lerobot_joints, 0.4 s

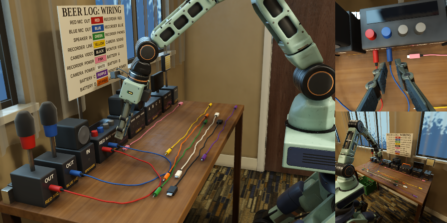R joints -15 30 6 99 -12 32 20, 598 183 95, 34 6 -94, 16 -99 0, 22. Torso joints 280. Base. Camera 87 1077 480, 35 -89 -30, -93 -35 -3
{"j1.pos": -14.7, "j2.pos": 29.7, "j3.pos": 6.3, "j4.pos": 99.4, "j5.pos": -12.5, "j6.pos": 31.6, "j7.pos": 20.1, "grip.pos": 16, "t1.pos": 280.0, "forward.pos": 0.0, "left.pos": 0.0, "turn_left.pos": 0.0}

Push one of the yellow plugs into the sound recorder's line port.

{"j1.pos": 9.3, "j2.pos": 23.9, "j3.pos": 25.9, "j4.pos": 108.7, "j5.pos": -3.4, "j6.pos": 31.2, "j7.pos": -21.2, "grip.pos": 16, "t1.pos": 279.9, "forward.pos": 0.0, "left.pos": 0.0, "turn_left.pos": 0.0}
